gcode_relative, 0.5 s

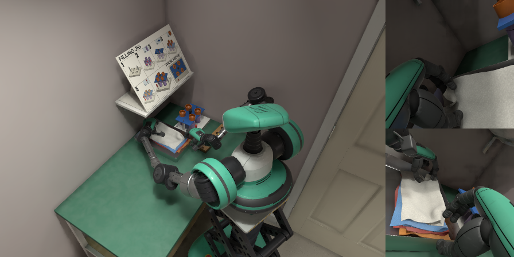R 484 -15 89, 44 8 -89, 90 -7 44, 35, tips 15 22 124, 24 71 126, 7 72 126, -10 40 66, -21 40 59. L 735 58 42, 33 -39 -86, -65 57 -51, 34, tips 15 -22 124, 23 -71 126, 6 -71 125, -10 -40 66, -21 -39 59. Base. Camera -397 657 1273, 56 -44 -70, -61 -79 1

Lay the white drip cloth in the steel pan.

T1 G91 G1 X0.0 Y0.0 Z0.0 A0.0 B0.0 C0.0 S34.6
T2 G91 G1 X-4.0 Y8.7 Z-0.7 A0.0 B0.0 C0.0 S34.6
